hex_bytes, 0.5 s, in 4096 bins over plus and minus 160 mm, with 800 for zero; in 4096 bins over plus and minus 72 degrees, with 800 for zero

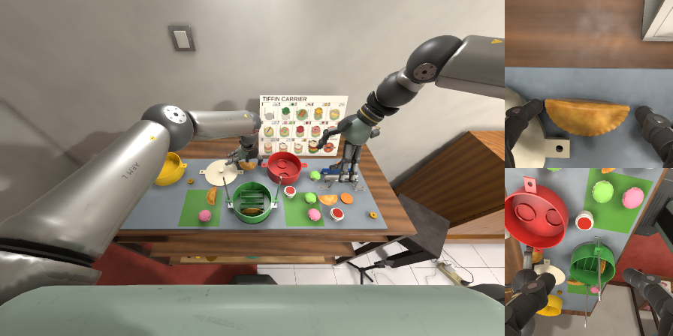R 243 416 375, -38 92 -4, 25 6 -97, 69, tips 0 -44 145, 23 103 129, 0 43 147, -23 102 129. L -23 662 550, -3 98 21, 100 4 -6, 95, tips 0 58 145, 23 -101 131, 0 -56 147, -23 -103 129. Base. Head 0 52. Camera 699, 0 79 61, 100 0 0

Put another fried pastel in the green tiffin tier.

80080080080080080072B8008008008008008008008008008008008007F68008368008008003CC800800800800800800800800800800800800800800800800800
